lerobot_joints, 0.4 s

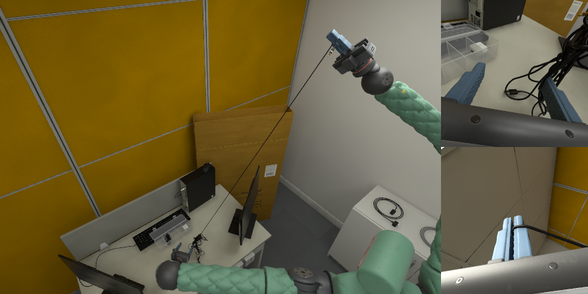R joints 147 9 -76 70 2 -7 25, 456 297 1496, 14 80 59, 49 46 -74, 2. L joints 51 95 -116 87 70 51 17, 457 867 125, 95 -15 -29, -14 -99 3, 78. Torso joints 827. Camera -384 524 1702, 77 11 -63, 14 -99 1
{"right_j1.pos": 146.6, "right_j2.pos": 8.9, "right_j3.pos": -76.1, "right_j4.pos": 70.4, "right_j5.pos": 2.3, "right_j6.pos": -6.7, "right_j7.pos": 24.6, "right_grip.pos": 2, "left_j1.pos": 51.5, "left_j2.pos": 95.3, "left_j3.pos": -115.8, "left_j4.pos": 86.6, "left_j5.pos": 69.8, "left_j6.pos": 50.5, "left_j7.pos": 16.7, "left_grip.pos": 71, "t1.pos": 826.8}

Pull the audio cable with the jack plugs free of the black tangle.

{"right_j1.pos": 147.1, "right_j2.pos": 9.7, "right_j3.pos": -76.3, "right_j4.pos": 69.9, "right_j5.pos": 2.4, "right_j6.pos": -5.7, "right_j7.pos": 24.4, "right_grip.pos": 0, "left_j1.pos": 51.5, "left_j2.pos": 95.2, "left_j3.pos": -115.8, "left_j4.pos": 86.6, "left_j5.pos": 70.6, "left_j6.pos": 49.0, "left_j7.pos": 14.8, "left_grip.pos": 70, "t1.pos": 826.8}
